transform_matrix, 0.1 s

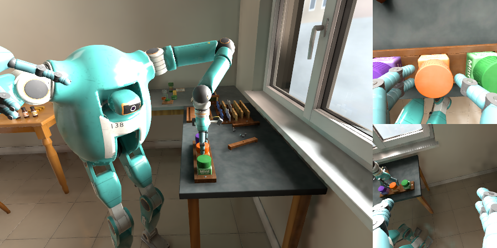R 319 -265 427, 57 52 -64, 59 -80 -13, 126, tips 0 -75 146, 12 74 147, -12 74 147. L 339 229 74, 0 0 -100, 62 -79 0, 61, tips 0 40 145, 12 -39 147, -12 -38 147. Base. Camera 828 -333 523, -66 63 -41, 71 70 -5
right matrix: 0.576 0.588 0.569 0.319 0.304 -0.799 0.518 -0.265 0.759 -0.125 -0.639 0.427; gripper: 0.126; thumb: 0.000 -0.075 0.146; index: 0.012 0.074 0.147; middle: -0.012 0.074 0.147
left matrix: 0.785 0.619 0.003 0.339 0.619 -0.785 -0.001 0.229 0.002 0.003 -1.000 0.074; gripper: 0.061; thumb: 0.000 0.040 0.145; index: 0.012 -0.039 0.147; middle: -0.012 -0.038 0.147
base: 0.000 0.000 0.000

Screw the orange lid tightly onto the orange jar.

left matrix: 0.443 0.897 0.003 0.340 0.897 -0.443 0.001 0.230 0.002 0.003 -1.000 0.074; gripper: 0.062; middle: -0.012 -0.039 0.147
